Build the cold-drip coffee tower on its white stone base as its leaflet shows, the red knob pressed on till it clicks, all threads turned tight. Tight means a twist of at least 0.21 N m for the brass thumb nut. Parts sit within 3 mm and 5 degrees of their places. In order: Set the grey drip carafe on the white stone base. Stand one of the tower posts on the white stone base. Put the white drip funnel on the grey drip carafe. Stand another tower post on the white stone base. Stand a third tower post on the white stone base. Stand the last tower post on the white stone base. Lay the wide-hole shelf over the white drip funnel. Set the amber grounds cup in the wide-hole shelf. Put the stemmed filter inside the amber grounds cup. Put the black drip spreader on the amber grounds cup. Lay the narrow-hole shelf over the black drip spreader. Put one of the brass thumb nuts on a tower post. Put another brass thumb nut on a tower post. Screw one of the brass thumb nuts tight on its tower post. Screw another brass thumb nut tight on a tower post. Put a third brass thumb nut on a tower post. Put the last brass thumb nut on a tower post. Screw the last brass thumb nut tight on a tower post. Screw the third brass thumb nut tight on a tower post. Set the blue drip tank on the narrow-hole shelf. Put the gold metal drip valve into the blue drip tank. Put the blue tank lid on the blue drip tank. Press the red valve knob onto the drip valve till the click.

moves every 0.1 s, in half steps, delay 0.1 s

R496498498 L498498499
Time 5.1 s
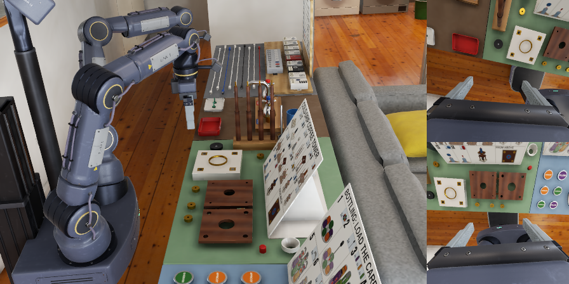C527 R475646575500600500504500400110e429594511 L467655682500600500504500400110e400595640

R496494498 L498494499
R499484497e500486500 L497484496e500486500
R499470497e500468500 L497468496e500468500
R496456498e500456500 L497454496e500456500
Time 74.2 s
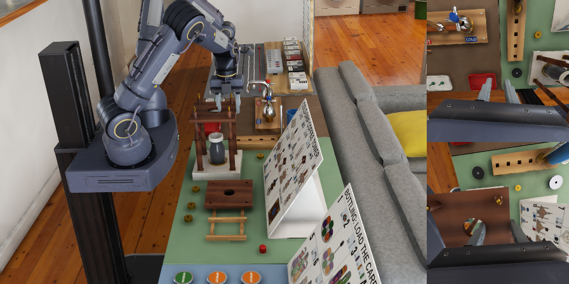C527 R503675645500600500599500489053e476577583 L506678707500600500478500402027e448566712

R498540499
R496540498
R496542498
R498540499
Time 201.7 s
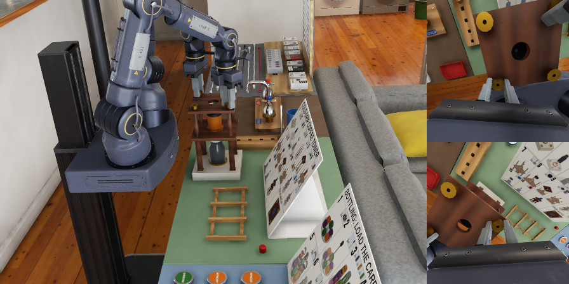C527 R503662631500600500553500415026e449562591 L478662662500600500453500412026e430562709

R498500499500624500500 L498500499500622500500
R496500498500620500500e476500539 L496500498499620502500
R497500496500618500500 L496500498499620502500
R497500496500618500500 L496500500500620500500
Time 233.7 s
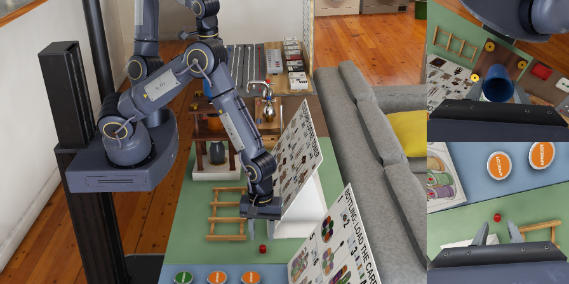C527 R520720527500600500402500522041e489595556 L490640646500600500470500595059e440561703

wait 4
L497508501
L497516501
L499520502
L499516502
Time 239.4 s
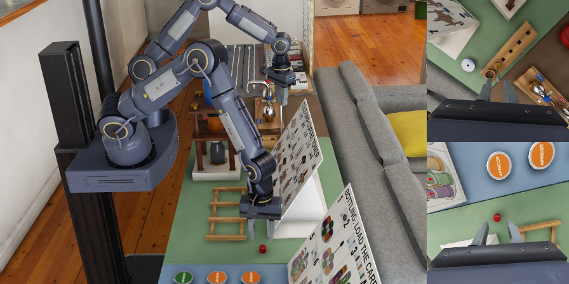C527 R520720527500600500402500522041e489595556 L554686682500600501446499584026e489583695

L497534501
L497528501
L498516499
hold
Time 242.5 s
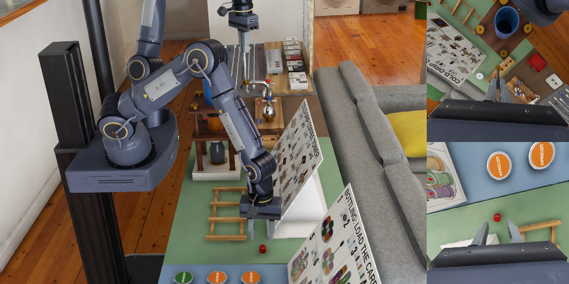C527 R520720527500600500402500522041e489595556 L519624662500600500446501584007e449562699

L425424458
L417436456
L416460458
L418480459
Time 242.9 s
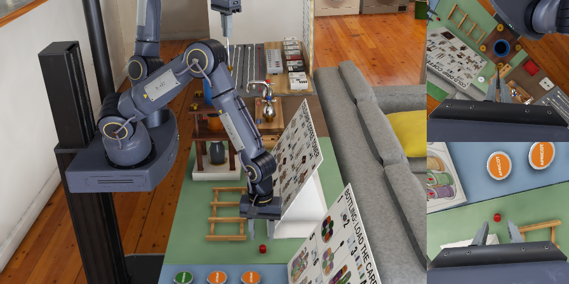C527 R520720527500600500402500522041e489595556 L504608654501600500446501584007e442561701

L435500469
L457510479
L480510491
L492504498
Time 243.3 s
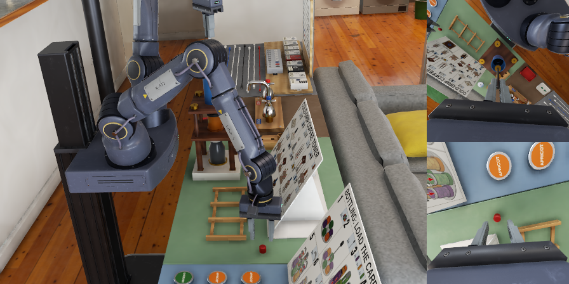C527 R520720527500600500402500522041e489595556 L491607647500600500446500584007e438561704

hold
hold
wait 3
L498512504
L500528504
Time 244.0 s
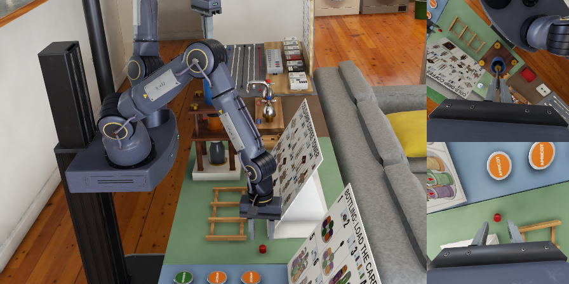C527 R520720527500600500402500522041e489595556 L490608646500600499446501584007e438561704

L500550504
L501564503
L499574502
L497578501
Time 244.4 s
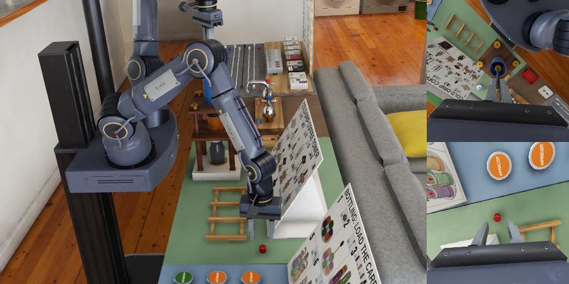C527 R520720527500600500402500522041e489595556 L491619647500600500446500584007e437561704

L496568503
L496556503
L497538501
L497526501
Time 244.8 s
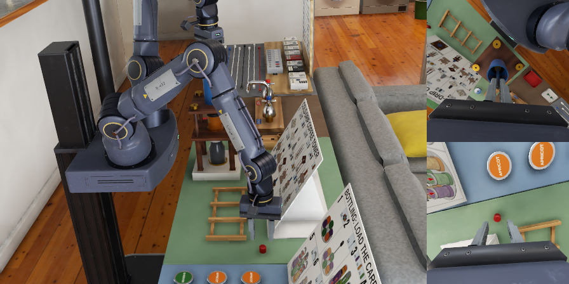C527 R520720527500600500402500522041e489595556 L491632647500600500446500584007e438561704

L497512501
hold
hold
L497506501
L497512501
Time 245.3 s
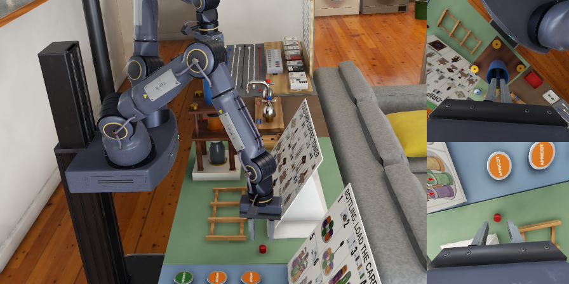C527 R520720527500600500402500522041e489595556 L491635647500600500446500584007e438561704

L499516502
L499512502
L497508501
hold
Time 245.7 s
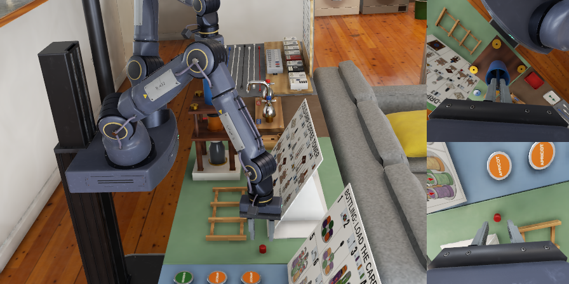C527 R520720527500600500402500522041e489595556 L491638647500600500446500584007e439561703

hold
L497502501500500500514
hold
hold
hold
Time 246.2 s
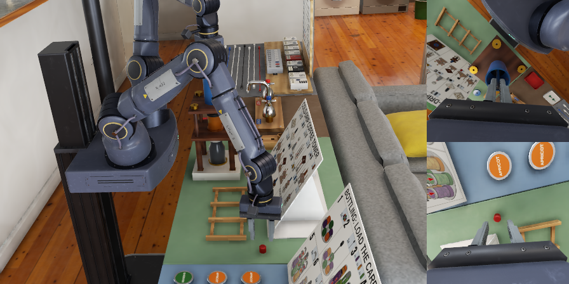C527 R520720527500600500402500522041e489595556 L491638647500600500446500584008e439561703

hold
hold
L497488501
L497470501
L502458501
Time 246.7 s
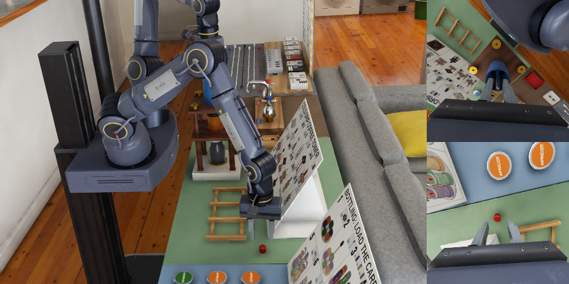C527 R520720527500600500402500522041e489595556 L491638647500600500446500584021e439561703

L505462503500498500500
L517482507502494501540
L536508513499490502540
L558530518498484504540
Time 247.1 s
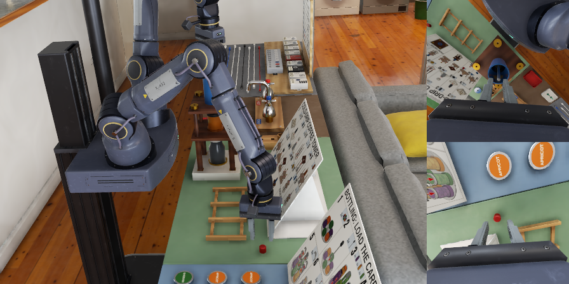C527 R520720527500600500402500522041e489595556 L492631647500600500445500583021e439561704

L576546524498478504540
L582558525498474504540
L585564524497472501533
L583568523497470501500e565512465
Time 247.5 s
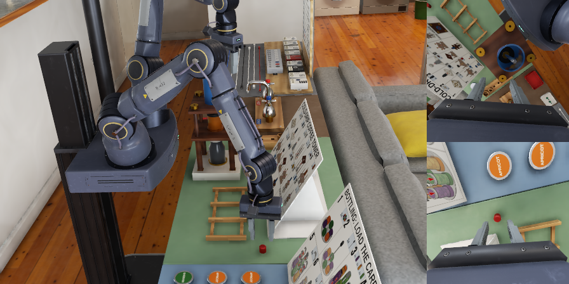C527 R520720527500600500402500522041e489595556 L507640652497600499434499575061e448561699

L579570523496470503500
L576572519495468502500
L578576520495464502500
L575578516496464500500
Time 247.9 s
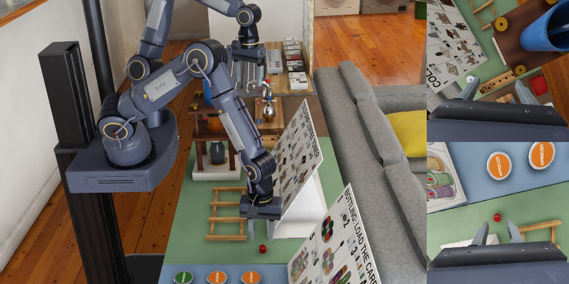C527 R520720527500600500402500522041e489595556 L524654656496600495419499559080e463565693

L574582516495462502500
L571582512495460502500
L571584512493456501500
L567584507494458499500
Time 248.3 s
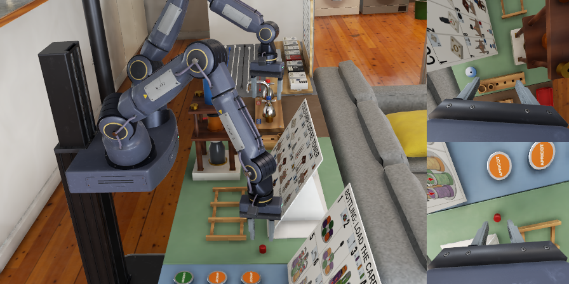C527 R520720527500600500402500522041e489595556 L540671659495599491406499535080e479573688

L567586507494456499500
L567588503492454498500
L568590501492454498500
L566590496492458498500
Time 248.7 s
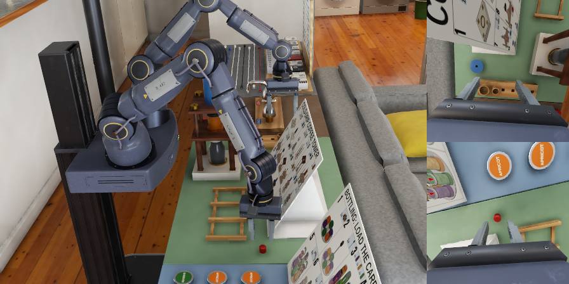C527 R520720527500600500402500522041e489595556 L554689661499599485400500505080e493585686

L567590491494462499500
L561586488494468499500
L555584483495476497500
L545574481496482498500e536578472
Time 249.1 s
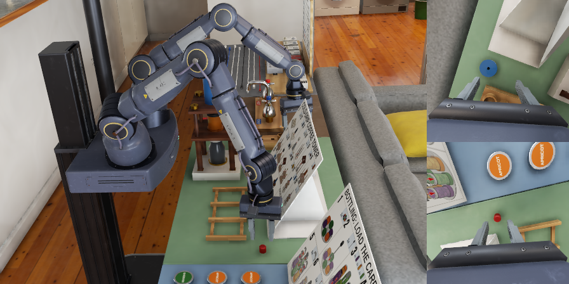C527 R520720527500600500402500522041e489595556 L568708660503598481403499478080e504602683

L530552482e525560475
L517528486
L506514494
hold
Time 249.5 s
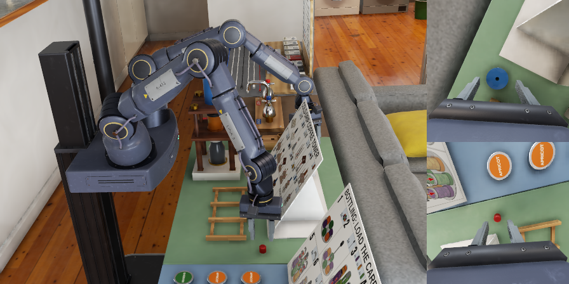C527 R520720527500600500402500522041e489595556 L575720657505598480405499470080e510614679

hold
hold
R498512499 L500516500
R498524499 L500534500
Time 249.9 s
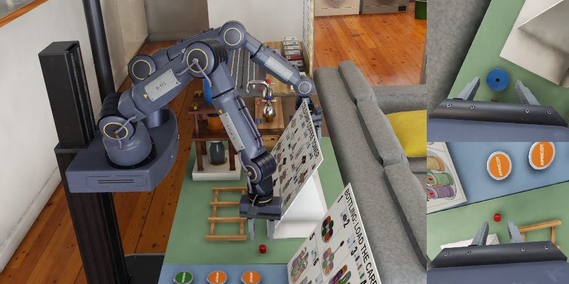C527 R520720527500600500402500522041e489595556 L575721656506598480405500470080e510615679

R500534500 L498544499
R500534500 L498534499
R498532499 L497520501
R497526501
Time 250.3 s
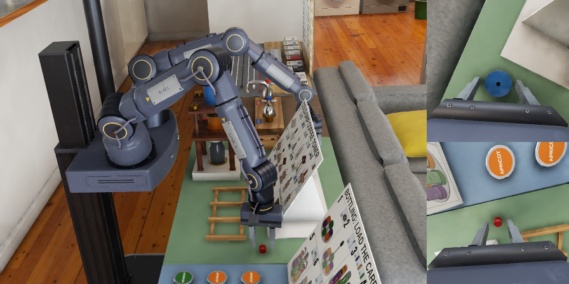C527 R520727527500600500402500522041e491599554 L575729656506598480405499470080e512620679

R497514501
hold
hold
R499498502500500500460 L499498502501498498469
hold
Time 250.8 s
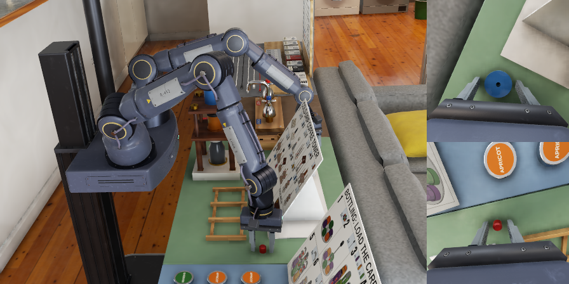C527 R520730527500600500402500522041e493602553 L575729656506598480405500470080e512621679

L498498499500500500500
hold
hold
hold
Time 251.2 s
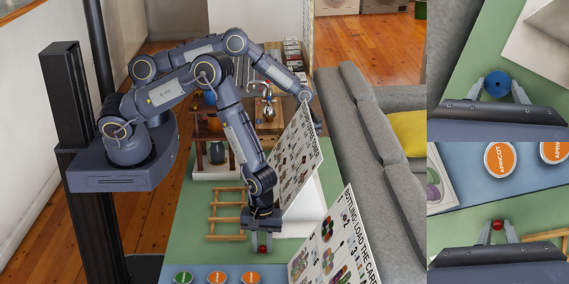C527 R520730527500600500402500522020e493602554 L575729656506598481405500470058e512621678

hold
hold
L497480501
L495456502
L487426502
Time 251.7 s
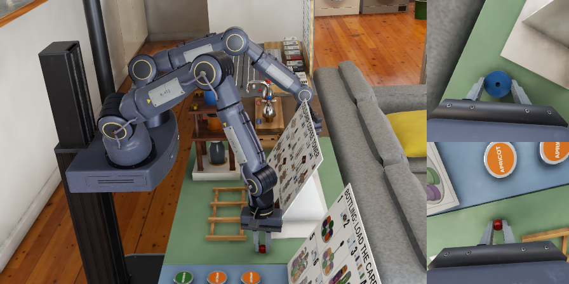C527 R520730527500600500402500522019e493602554 L575727656506598480405500470058e512620678

L475410504
L460402506500498500500
L448402503
L437402502500496500500
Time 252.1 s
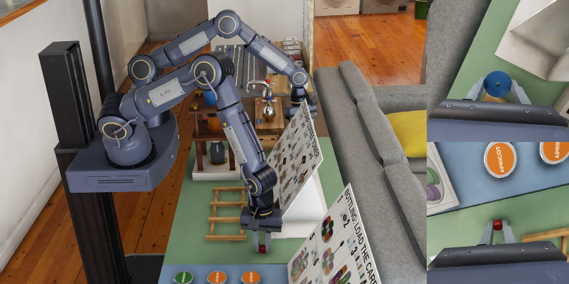C527 R520730527500600500402500522019e493602554 L569709657507598480405500469058e506605680

L434408500
L430408498499496502500
L428408494499496502500e430422503
L429410493501496503500
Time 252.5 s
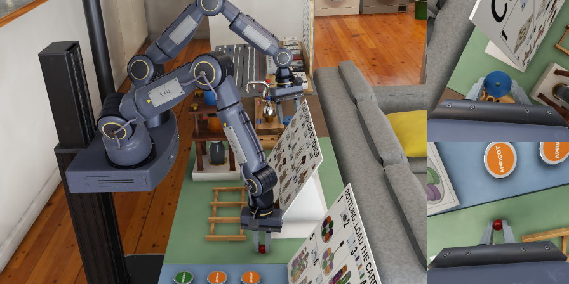C527 R520730527500600500402500522019e493602554 L556690656508598480406501466058e493586683

L431410489502496501500
L432410487500494500500
L433408486
L434410484499496502500
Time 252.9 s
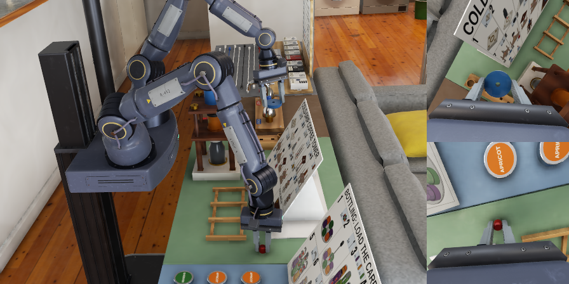C527 R520730527500600500402500522019e493602554 L542671654509598481407501463058e477571684

L434408484501494503500
L434410484501492503500
L434410484500494500500
L430410482500494500500
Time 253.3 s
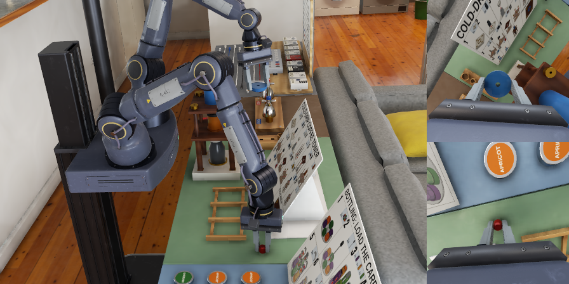C527 R520730527500600500402500522019e493602554 L529653650509598481409500459058e460563688

L427412483500492500500
L425418484501492503500
L419420485501492503500
L412428490500490500500
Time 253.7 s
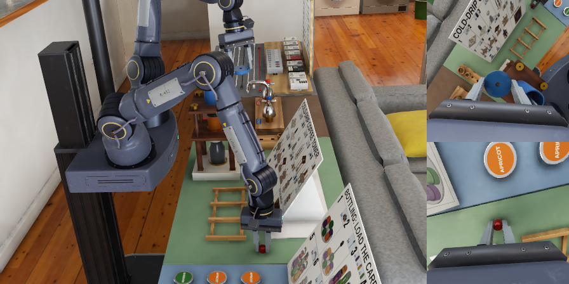C527 R520730527500600500402500522019e493602554 L514636647510598482411500454058e445560697

L407438494500490500500
L413462500500490500500
L425482504501492503500
L447504505501494503500
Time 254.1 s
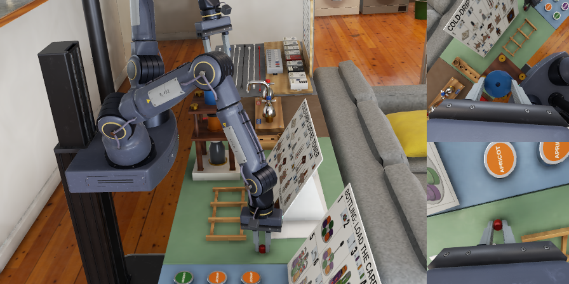C527 R520730527500600500402500522019e493602554 L496625646512598482415501448058e433562708

L469514503
L486512501500498500500
L493504501
hold
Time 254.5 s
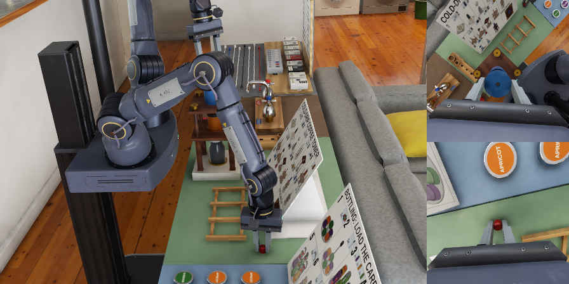C527 R520730527500600500402500522019e493602554 L491627646511598483416500446058e429563712

hold
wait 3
L498508499
L498516499
L500520500
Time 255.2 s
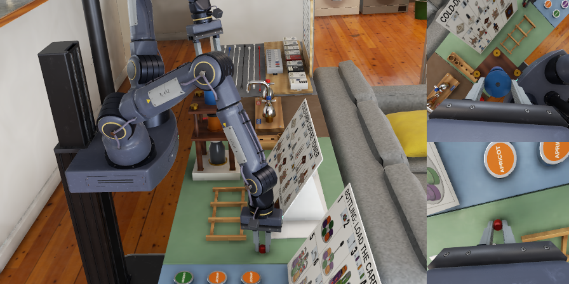C527 R520730527500600500402500522019e493602554 L491628646511598483416500446058e429563712

L499516502
L497508501
L497502501
hold
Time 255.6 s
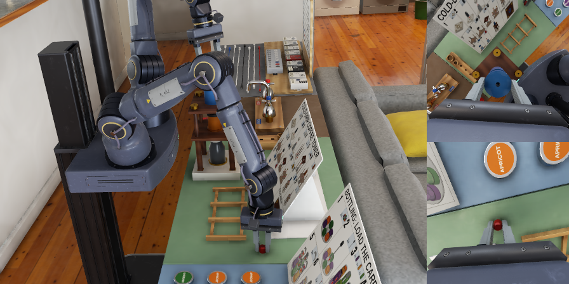C527 R520730527500600500402500522019e493602554 L491631646511598483416500446058e430563711

hold
L497512501
L497524501
L497534501
L497534501
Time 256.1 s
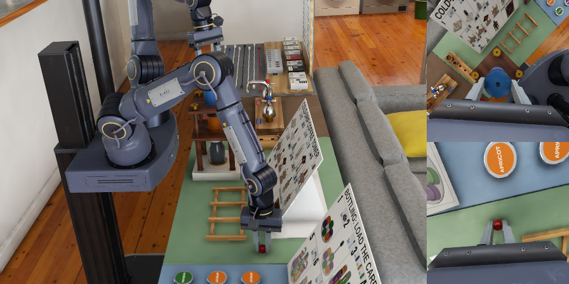C527 R520730527500600500402500522019e493602554 L491635646511598483416500446058e430563711

L497528501
L497520501
hold
hold
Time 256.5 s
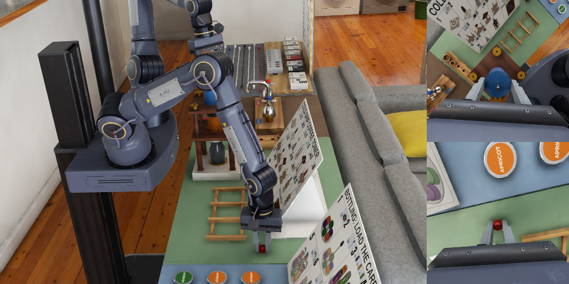C527 R520730527500600500402500522019e493602554 L491639646511598482416500446058e431563710

L499506502500500500515
hold
hold
hold
hold
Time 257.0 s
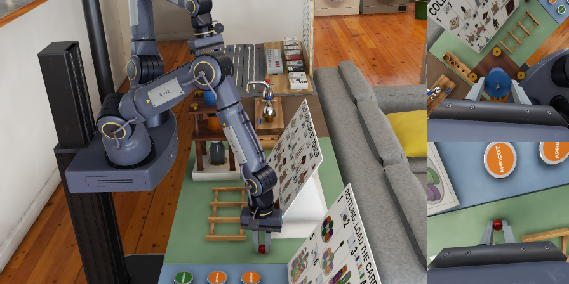C527 R520730527500600500402500522019e493603554 L491639646511598482416499446058e431563710

L497504501
R497496501 L497502501
R499478502 L497488501
R499456506 L496474503
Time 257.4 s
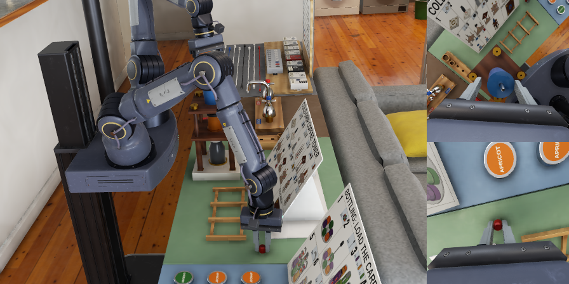C527 R520729527500600500402500522019e493602554 L491640646510598482416499446073e431563710

R495432525 L492468514
R492416548 L488474530
R491412566 L481482556502500501500
R490412577 L473486581504500502500e458530552
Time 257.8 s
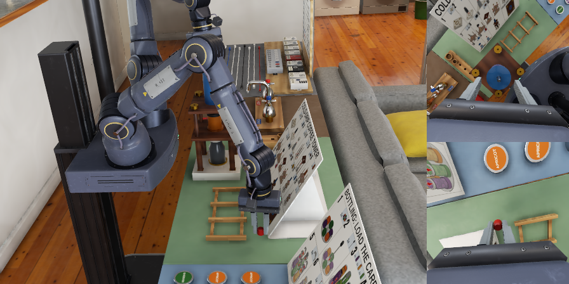C527 R519715533500600500402500522019e488592559 L490634650511598482416500446073e428564713

R486416584 L468492599507500504500
R486420588 L466496607509500505500
R486422588 L467498610514500508500
R484424587 L463498608518500510500
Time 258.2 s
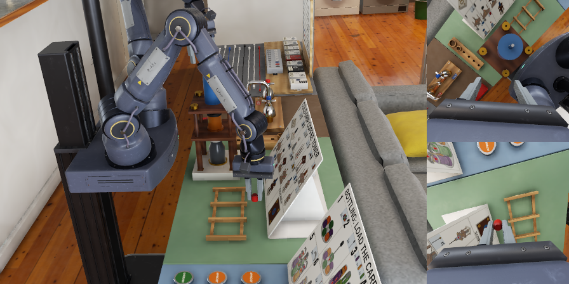C527 R517698550500600500402500522019e478578573 L483633670508599487416500446073e418571724

R484426587 L462494598517500511500
R484426592 L461490588517500511500
R482428591 L466488566512500507500
R481428588 L475490541510500503500
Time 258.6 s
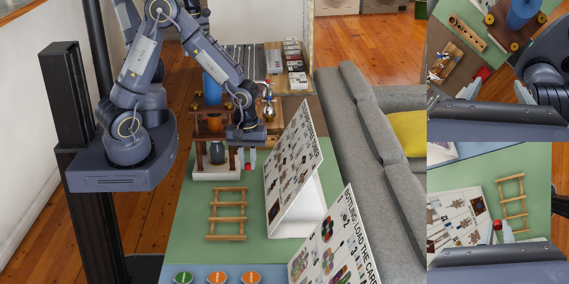C527 R514683569500600500402500522019e464568585 L476632689501600497416500446073e409577729

R478428589 L484494521
R479428587 L493496505502500501500
R478428589
R477428588e437486527
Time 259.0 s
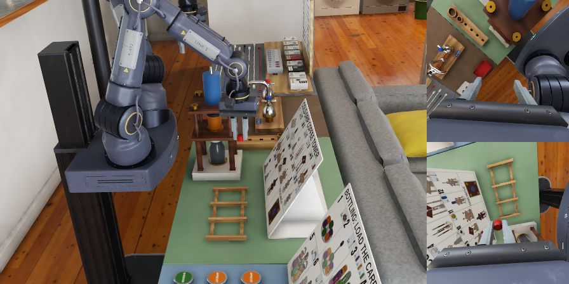C527 R510668587500600500402500522019e449562592 L474631693500600500416500446073e405579731

R474428588 L498500499e504502505
R474428588
R472430587
R471430587
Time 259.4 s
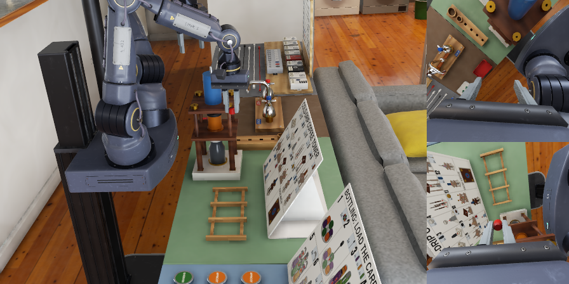C527 R505653605500600500402500522019e436560596 L474631693500600500416500446073e406579731

R468428587
R468428587
R466430586
R466432586
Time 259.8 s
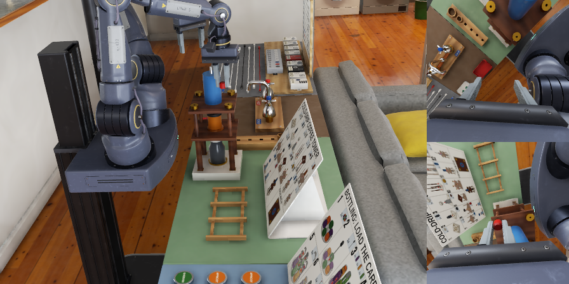C527 R498638624500600500402500522019e428559598 L474631693500600500416500446073e406579731

R465436584
R465440579
R471454561
R477470542
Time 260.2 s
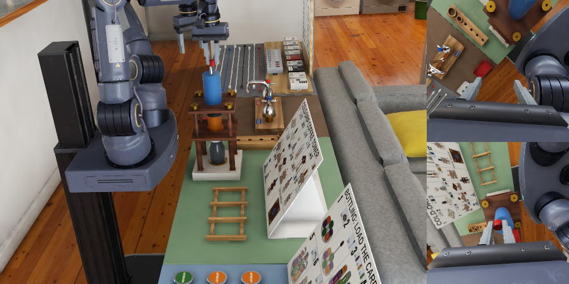C527 R492626641500600500402500522019e423560603 L474631693500600500416500446073e406579731

R487486520
hold
hold
hold
hold
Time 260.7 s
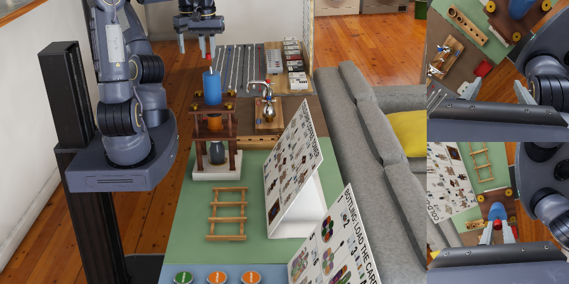C527 R489623645500600500402500522019e422561605 L474631693500600500416500446073e406579731

hold
R500500496 L500498496
hold
hold
hold
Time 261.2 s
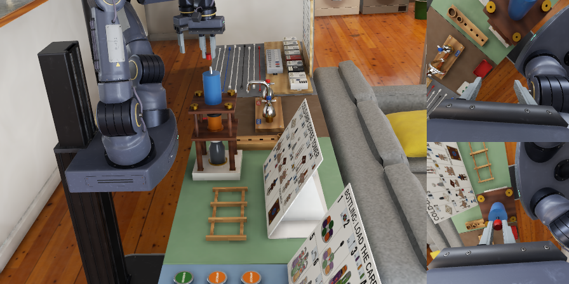C527 R490623645500600500402500522019e422561605 L474631693500600500416500446073e406579731

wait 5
R500512504
R503524511
R501532510
R500530504
R498526499
